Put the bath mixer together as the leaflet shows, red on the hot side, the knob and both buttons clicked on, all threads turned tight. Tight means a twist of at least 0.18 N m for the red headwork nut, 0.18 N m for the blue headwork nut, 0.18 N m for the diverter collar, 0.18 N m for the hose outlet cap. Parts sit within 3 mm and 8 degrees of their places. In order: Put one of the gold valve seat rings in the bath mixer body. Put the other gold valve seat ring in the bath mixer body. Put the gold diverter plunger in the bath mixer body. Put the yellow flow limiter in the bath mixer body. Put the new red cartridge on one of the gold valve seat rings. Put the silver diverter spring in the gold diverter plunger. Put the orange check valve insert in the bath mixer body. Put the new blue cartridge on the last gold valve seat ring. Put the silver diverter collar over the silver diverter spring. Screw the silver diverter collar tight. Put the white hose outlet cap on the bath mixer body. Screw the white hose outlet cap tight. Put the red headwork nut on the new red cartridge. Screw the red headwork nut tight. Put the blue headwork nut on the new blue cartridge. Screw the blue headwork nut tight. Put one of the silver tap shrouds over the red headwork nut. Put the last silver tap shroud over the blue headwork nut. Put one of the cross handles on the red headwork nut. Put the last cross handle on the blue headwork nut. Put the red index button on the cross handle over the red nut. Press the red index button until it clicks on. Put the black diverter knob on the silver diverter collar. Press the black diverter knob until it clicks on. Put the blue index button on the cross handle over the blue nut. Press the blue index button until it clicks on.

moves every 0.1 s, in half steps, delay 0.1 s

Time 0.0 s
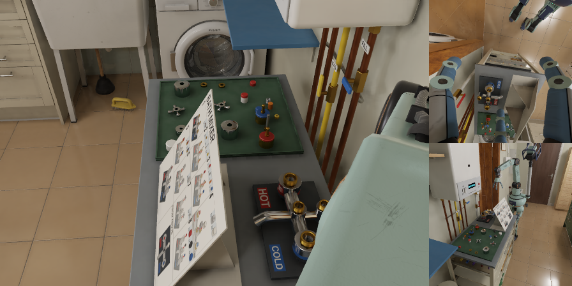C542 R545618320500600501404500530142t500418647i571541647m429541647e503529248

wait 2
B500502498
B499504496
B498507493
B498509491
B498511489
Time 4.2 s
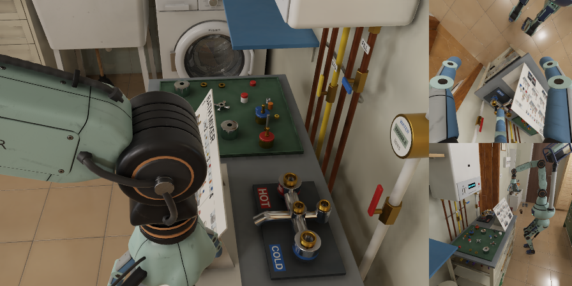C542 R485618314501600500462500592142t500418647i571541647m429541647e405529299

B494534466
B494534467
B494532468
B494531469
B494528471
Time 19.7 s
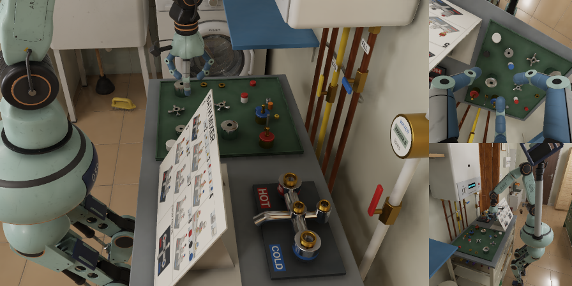C542 R483652490500600499505501600054t500456645i527515634m473515634e425534457

R544554588500510500500t500511491i497498499m503498499
R542554587500510500500t500509495
R542554591503510499500t500504500
R540554590503510499500t500497503i495497497m505497497
R537554591501510498500t500497500i500499500m500499500
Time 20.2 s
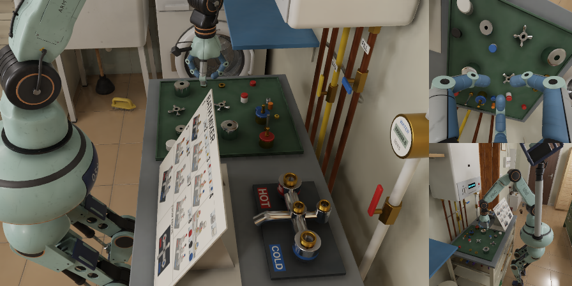C542 R495668516500600499515501599036t500472634i522513632m478513632e446550478

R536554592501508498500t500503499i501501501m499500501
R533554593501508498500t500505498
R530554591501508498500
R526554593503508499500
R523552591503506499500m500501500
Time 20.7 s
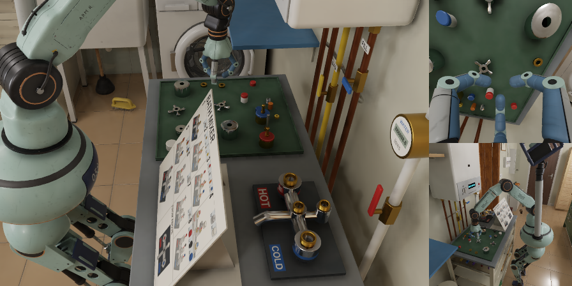C542 R503682541500600499522501597034t500475633i522513633m478512633e455570495

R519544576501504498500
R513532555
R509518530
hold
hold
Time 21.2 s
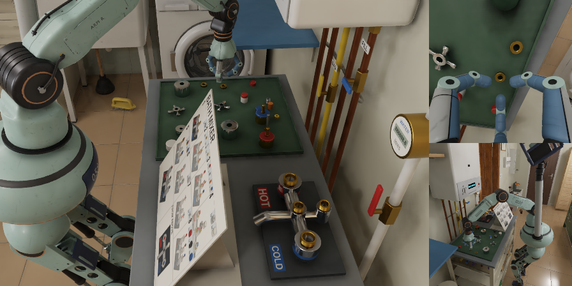C542 R507691556500600499525501597034t500475633i522513633m478513633e457582503

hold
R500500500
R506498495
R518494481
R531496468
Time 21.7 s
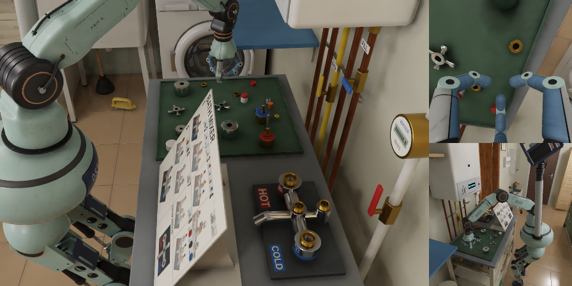C542 R508690555500600500525500597034t500475633i522513633m478513633e458581502

R539504461
R539510461
R531512468
R519508479
R510504490501502498500
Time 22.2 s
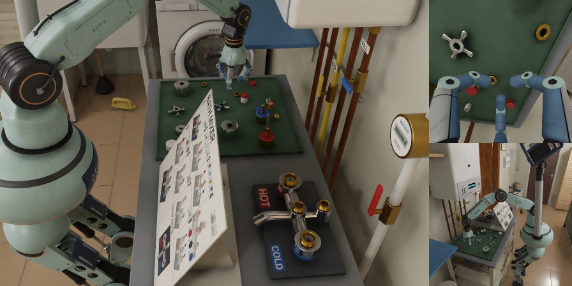C542 R516692547500600500525500597034t500475633i522513633m478513633e462583498

hold
R500500500500500500500
hold
hold
R507514493
R513530485
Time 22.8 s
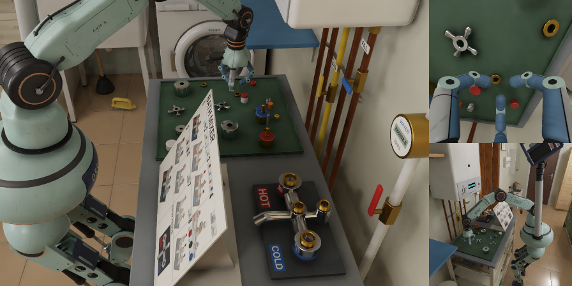C542 R518692545500600500525500597034t500475633i522513633m478513633e463584497

R511540488
R503542495
R500534500
R500522500500500500500
R500510500
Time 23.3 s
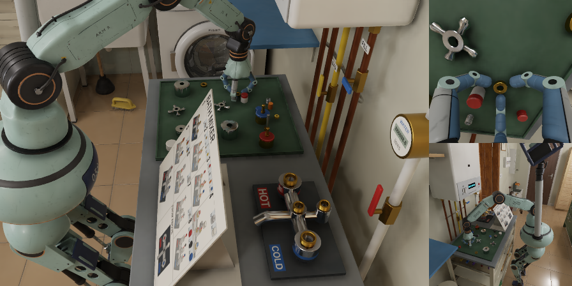C542 R519702543500600500525500597034t500475633i522513633m478513633e465589498

hold
hold
Ri500500501m499500501
Rt500504501i496498501m503498501
R498504499
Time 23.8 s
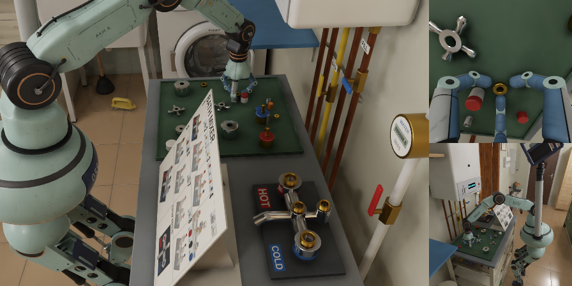C542 R519702543500600500525500597034t500475632i522513632m478513632e465589498

R498502499t500504500i496497500m504498500
R500502500t500504500i496497500m504497500
Ri496497500m504497500
Rt500503500i496498500m504498500
Rt500503500i496498500m504498500
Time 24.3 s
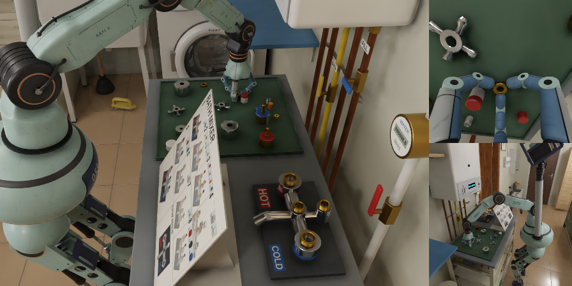C542 R519702543500600500525500597022t500481633i516509633m483509632e465589498

Rt500504500i499500500m501500500
Rt500500499i498499499m502499499
Rt500502498i495497497m505497497
hold
Rt500503498i495497497
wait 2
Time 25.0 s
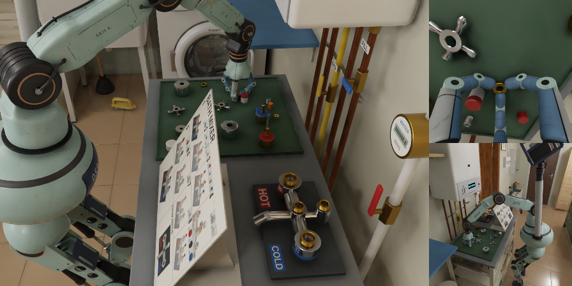C542 R519702543500600500525500597019t500482632i515508632m485509632e465589498

hold
hold
R500500500
hold
hold
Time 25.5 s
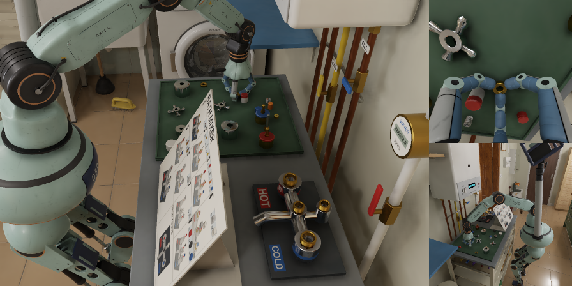C542 R519702543500600500525500597019t500482632i515508632m485509632e465589498

R500496500
R500492500
R500480500
R500466500
R502452487
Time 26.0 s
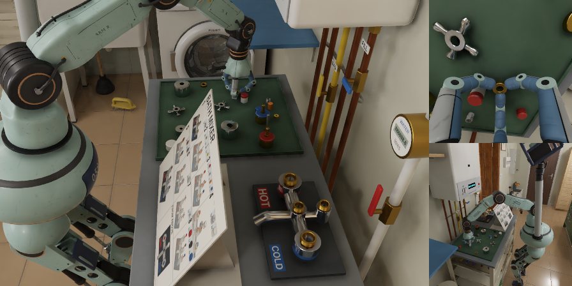C542 R519699543500600500525500597019t500482632i515508632m485509632e465588497

R503444468
R506454438
R506474412
R508486396
R506488395499504502500
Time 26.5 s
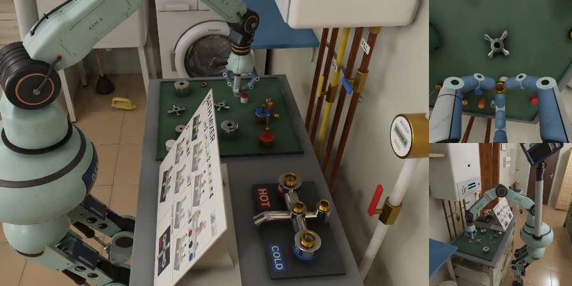C542 R521688528500600500525499597019t500482632i515508632m485509632e463575489

R504488394499506502500
R504490394500508500500
R506490395500510500500
R506490395499512502500
R508492396499512502500
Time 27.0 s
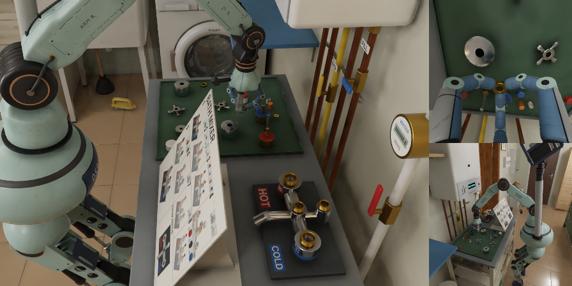C542 R522685497500600501533499594019t500482632i515508632m485509632e464564471

R510490393497512501500
R515490396498512499500
R518490399500512500500
R520492400499510502500
R527490397498508499500
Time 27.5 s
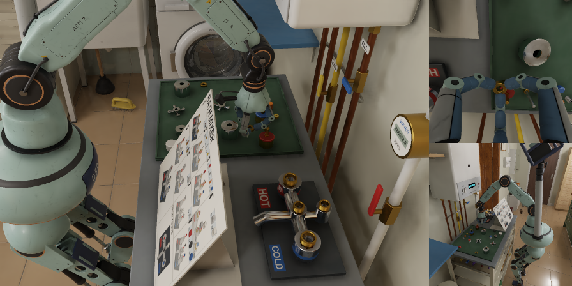C542 R525683471500600501542499591019t500482632i515508632m485509632e464561460

R533490399498506499500
R536490401
R542490403
R546488408
R550480413
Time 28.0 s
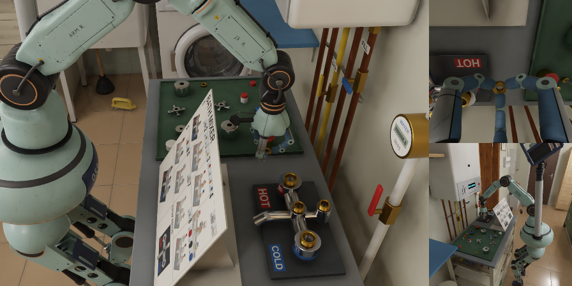C542 R536680441500600500545500589019t500482632i515508632m485509632e468564445

R551468418
R545466434
R537470450
R522480471500500500500
hold
